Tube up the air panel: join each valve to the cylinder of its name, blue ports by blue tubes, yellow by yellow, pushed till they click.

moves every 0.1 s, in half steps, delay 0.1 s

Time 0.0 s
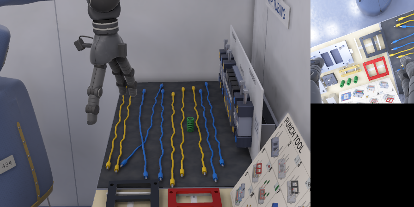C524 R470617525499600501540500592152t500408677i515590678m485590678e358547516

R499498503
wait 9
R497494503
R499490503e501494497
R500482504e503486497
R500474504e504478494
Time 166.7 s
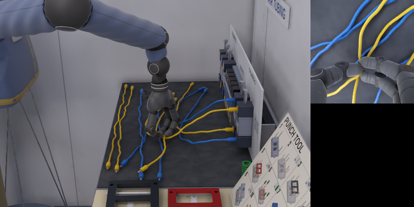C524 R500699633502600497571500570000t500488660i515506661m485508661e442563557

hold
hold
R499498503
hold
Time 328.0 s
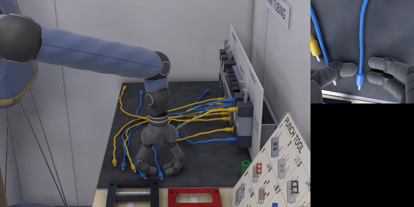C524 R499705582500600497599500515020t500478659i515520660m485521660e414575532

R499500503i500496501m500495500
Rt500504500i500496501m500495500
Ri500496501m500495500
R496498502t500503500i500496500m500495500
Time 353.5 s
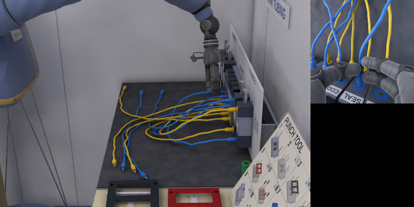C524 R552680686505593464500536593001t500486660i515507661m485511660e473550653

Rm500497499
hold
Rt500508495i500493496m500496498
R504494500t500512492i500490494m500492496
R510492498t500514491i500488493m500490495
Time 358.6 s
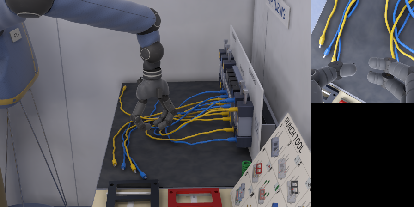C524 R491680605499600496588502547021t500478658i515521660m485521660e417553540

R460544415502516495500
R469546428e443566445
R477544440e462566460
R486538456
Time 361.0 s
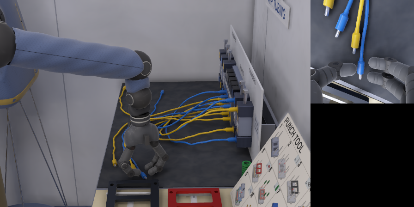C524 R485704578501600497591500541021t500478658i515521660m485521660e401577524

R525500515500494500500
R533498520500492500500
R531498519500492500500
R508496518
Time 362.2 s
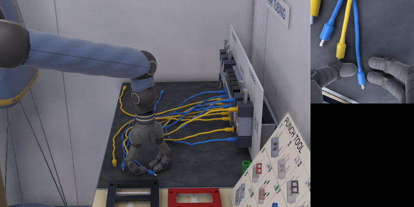C524 R489705585502600497588500547021t500478658i515521660m485521660e408577527

hold
R495498503500486500500t500505500i500495500m500494499
R491498504500474500500
R493498503500482500500i500495500m500495500e497498499
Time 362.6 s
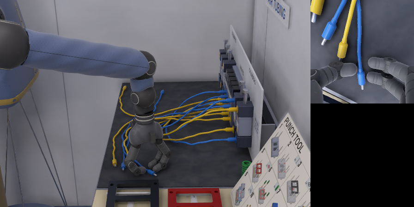C524 R488705586502600497585500553016t500480658i515519660m485518660e408577527

Rt500503500i500495500m500495500
R498498501t500503500m500495500
R498500501t500503500i500496500m500495500
Rt500504500i500496501m500500501
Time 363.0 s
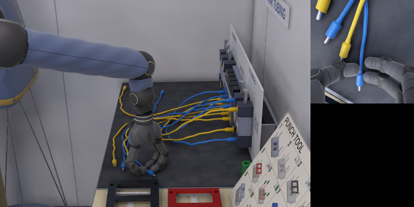C524 R488705586502600497582500558005t500484658i515513659m485512660e407576527

R498498501t500504500i500496501m500501500
R498496501t500504500i500496501
R498496501t500505500i500495500
R499490503t500500499i500494499
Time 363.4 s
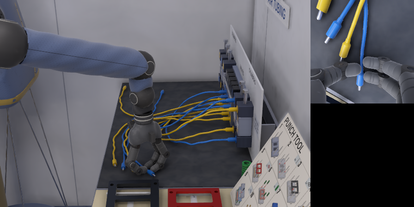C524 R488705586502600497582500558003t500487659i515510661m485514661e407576527

R499482503t500500499i500494499
R499472503t500502498i500498499
R496466502t500505497i500498498m500498498
R496460502t500506497m500497499
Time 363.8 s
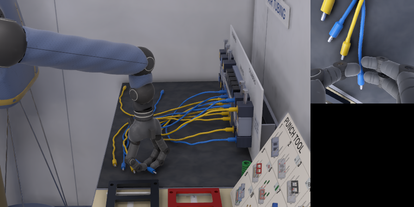C524 R488700586502600497582500558002t500486660i515508661m485514660e406575526

R498460501m500497499
R499472503
hold
hold
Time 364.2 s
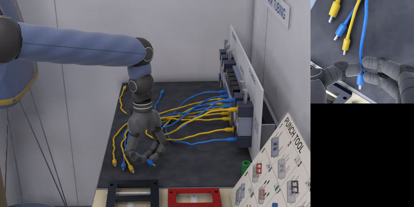C524 R488695586502600497582500558001t500487659i515508661m485513660e404573526

hold
hold
R499480507e501490502
R500460515e503480505
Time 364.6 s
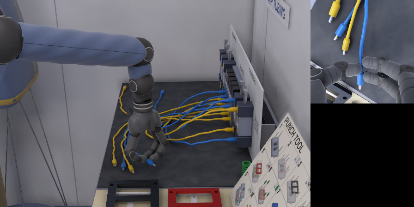C524 R488695586502600497582500557001t500487659i515508661m485513660e405573526

R502442528e506476508
R503434540e513474514
R511426557499494503500e530462526
R517428574498486505500e554456545
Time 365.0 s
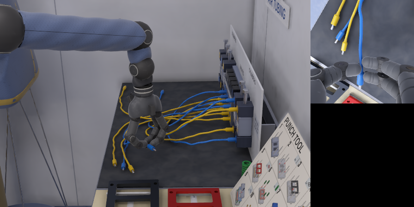C524 R489682592502600497581500558001t500487659i515508661m485513660e406567528

R522438587494480507500e572452561
R526450594493476508500e578454569
R528460599493474508500e586460581
R529470601491470509500e588462589
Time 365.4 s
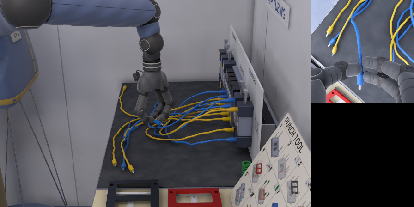C524 R495669613498600492569507572001t500487659i515508661m485513660e425554545

R532478602491468509500e587464598
R533486604491468509500e586472605
R535492603490468507500e582478610
R536496602489466505500e578484616
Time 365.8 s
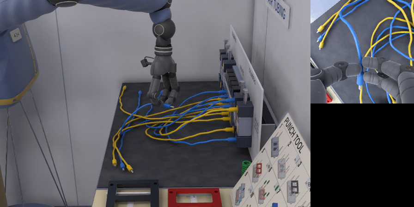C524 R502667633494599485552516584001t500487659i515508661m485513660e440548562

R538498601488466503500e573488618
R538502601488466503500e568492623
R539508599488468503500e562498625
R541510598488470503500e556506626
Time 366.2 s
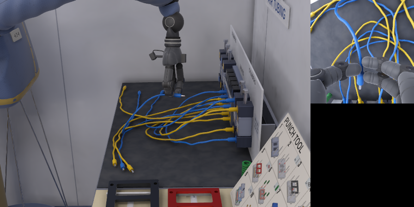C524 R512668657496596474525527593001t500487659i515508661m485513660e459543596

R545512596489472501500e549510625
R546514595491472500500e540506625
R547516591491476500500e526490633
R548516584493482499500e519492628
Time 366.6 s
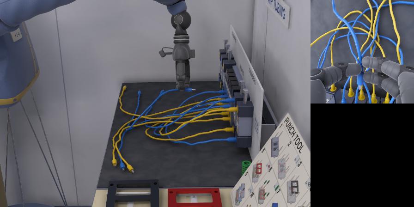C524 R523672677500594466505534594001t500487659i515508661m485513660e468543625

R555518580497490497500e513496624
R562520577e513512618
R562520566e515532594
R558518550
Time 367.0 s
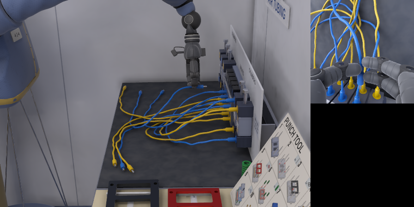C524 R536676693502593464501536593001t500487659i515508661m485513660e471545650

R552512531
R542510518
R532504507
R521502503
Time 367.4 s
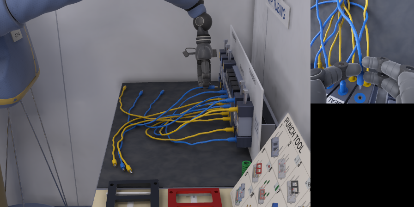C524 R546679698502593465501535593001t500487659i515508661m485513660e473551659

R512500501
hold
hold
hold
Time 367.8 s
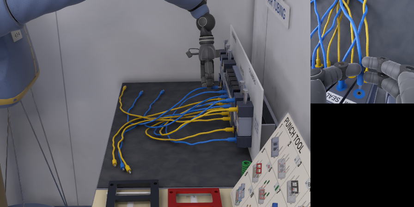C524 R548680698502594465502535594001t500487659i515508661m485513660e473552659

hold
hold
R498498501
R497498499
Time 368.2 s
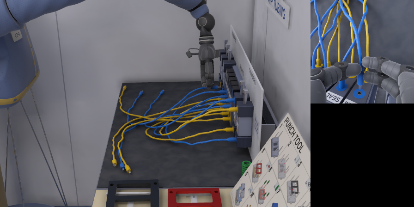C524 R548680698503594465502535594001t500487659i515508661m485513660e473552659

hold
hold
hold
R503496503499498498500
R511494504
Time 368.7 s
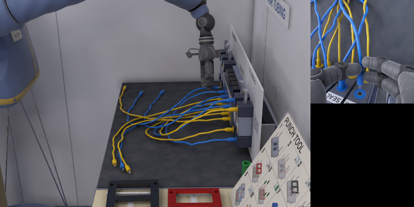C524 R548680697503594465501535594001t500487659i515508661m485513660e473552659

R512494503
R510498502
R507500501
R506502499
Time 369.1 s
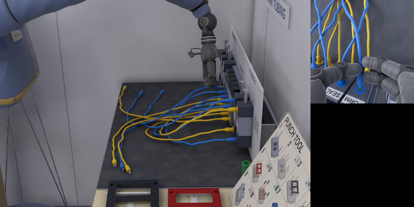C524 R550680697503593465501535593001t500487659i515508661m485513660e473553660

R504502500
R503502501
R503498503
R505496502
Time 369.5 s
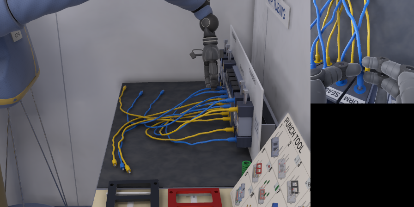C524 R552681697504593464501536593001t500487659i515508661m485513660e474554661

hold
hold
R506494499
R510492498
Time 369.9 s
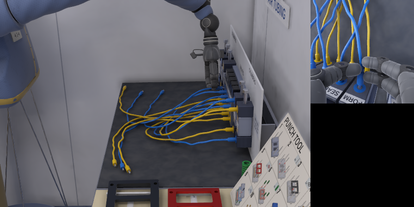C524 R552680697504593464501536593001t500487659i515508661m485513660e474554661

R513494499
R515496500
R513496500
R516496501e501512522
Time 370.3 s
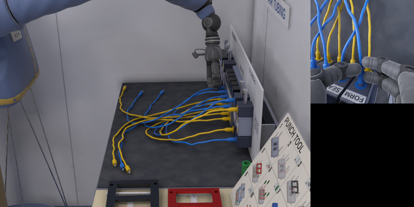C524 R555680697504593464501536593002t500487660i515508660m485513660e474555663

R518496501
R518498501i500497498
R516498501t500506497i500496498m500496498
hold
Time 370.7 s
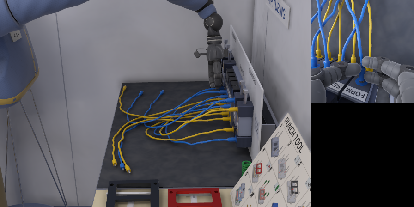C524 R556680697503593464501536593003t500486659i515509661m485514661e474556665

R513498500t500507496i500495497m500495497
hold
hold
R505498502t500508496i500494496m500493497
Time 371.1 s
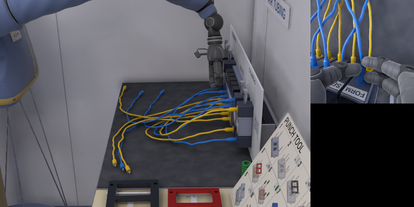C524 R556680697504593464501536593003t500486659i515509661m485514660e474556665

R501498502t500509495i500493496
R501498502
hold
hold
